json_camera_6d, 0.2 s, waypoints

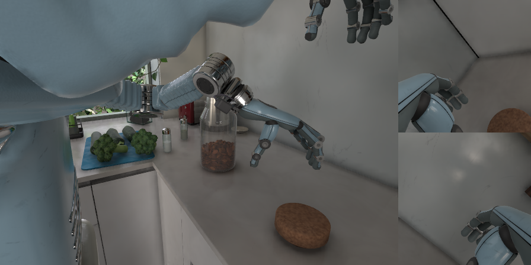R 245 -178 388, 1 95 31, 89 -15 44, 108, tips 16 23 126, 25 155 127, 7 155 127, -11 156 122, -28 156 103. L 190 64 483, 0 95 31, -100 -1 3, 108, tips 16 -23 126, 25 -155 127, 6 -155 127, -11 -156 122, -28 -156 103. Camera 380, -1 -95 -31
{"right": {"position": [0.245, -0.178, 0.388], "rotation": [-0.462, -0.267, 0.846, 0.887, -0.154, 0.436], "gripper": 0.108, "thumb": [0.016, 0.023, 0.126], "index": [0.025, 0.155, 0.127], "middle": [0.007, 0.155, 0.127], "ring": [-0.011, 0.156, 0.122], "little": [-0.028, 0.156, 0.103]}, "left": {"position": [0.190, 0.064, 0.483], "rotation": [-0.026, 0.308, -0.951, -1.000, -0.007, 0.026], "gripper": 0.108, "thumb": [0.016, -0.023, 0.126], "index": [0.025, -0.155, 0.127], "middle": [0.006, -0.155, 0.127], "ring": [-0.011, -0.156, 0.122], "little": [-0.028, -0.156, 0.103]}}

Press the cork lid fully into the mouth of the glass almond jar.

{"right": {"position": [0.245, -0.178, 0.388], "rotation": [-0.463, -0.268, 0.845, 0.886, -0.153, 0.437], "gripper": 0.108, "thumb": [0.016, 0.023, 0.126], "index": [0.025, 0.155, 0.127], "middle": [0.007, 0.155, 0.127], "ring": [-0.011, 0.156, 0.122], "little": [-0.028, 0.156, 0.103]}, "left": {"position": [0.215, 0.106, 0.470], "rotation": [-0.040, 0.308, -0.950, -0.999, -0.002, 0.042], "gripper": 0.108, "thumb": [0.016, -0.023, 0.126], "index": [0.025, -0.155, 0.127], "middle": [0.006, -0.155, 0.127], "ring": [-0.011, -0.156, 0.122], "little": [-0.028, -0.156, 0.103]}}
